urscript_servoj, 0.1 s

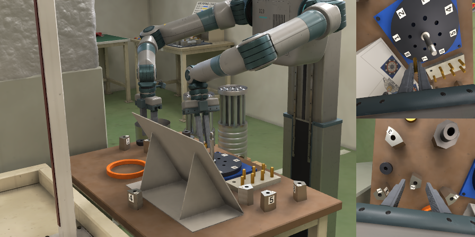R joints 68 46 -94 103 -110 75 -125, 559 -263 79, 0 0 -100, -9 100 0, 60. L joints 81 15 -110 105 -110 90 -13, 525 83 120, 10 31 -94, -95 32 0, 11. Torso joints 885. Base. Camera 1532 1497 725, -51 -81 -28, -84 54 -3
servoj([1.1891, 0.8063, -1.6332, 1.7983, -1.9153, 1.3055, -2.1837]) # right
rq_move(135) # right
servoj([1.4145, 0.2620, -1.9196, 1.8348, -1.9138, 1.5663, -0.2349]) # left
rq_move(233) # left
set_torso([0.885])
set_base([0.000, 0.000, 0.0000])

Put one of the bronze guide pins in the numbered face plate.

servoj([1.1893, 0.8070, -1.6329, 1.7991, -1.9148, 1.3054, -2.1837]) # right
servoj([1.4187, 0.0912, -2.0171, 1.7437, -1.9308, 1.6844, -0.1904]) # left
rq_move(240) # left
set_base([0.000, 0.000, 0.0002])
